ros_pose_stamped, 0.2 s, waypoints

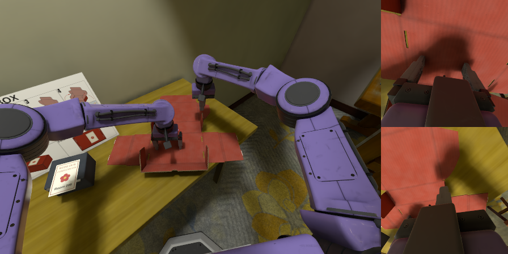R 657 -153 100, 8 -1 -100, -12 -99 0, 0. L 517 23 15, 1 0 -100, -13 -99 0, 94. Base. Camera 124 -12 569, 66 -11 -75, -16 -99 0
right_pose: {position: {x: 0.6574, y: -0.1530, z: 0.0996}, orientation: {x: 0.997, y: -0.062, z: 0.040, w: 0.002}}
right_gripper: {position: 0.0000}
left_pose: {position: {x: 0.5166, y: 0.0227, z: 0.0148}, orientation: {x: 0.998, y: -0.064, z: 0.004, w: 0.000}}
left_gripper: {position: 0.0940}
base: {forward: 0.0000, left: 0.0000, turn_left: 0.000}

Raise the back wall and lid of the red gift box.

right_pose: {position: {x: 0.6771, y: -0.1562, z: 0.0546}, orientation: {x: 0.997, y: -0.062, z: 0.041, w: 0.002}}
left_pose: {position: {x: 0.5166, y: 0.0228, z: 0.0010}, orientation: {x: 0.998, y: -0.064, z: 0.003, w: 0.003}}
base: {forward: 0.0001, left: 0.0000, turn_left: 0.001}
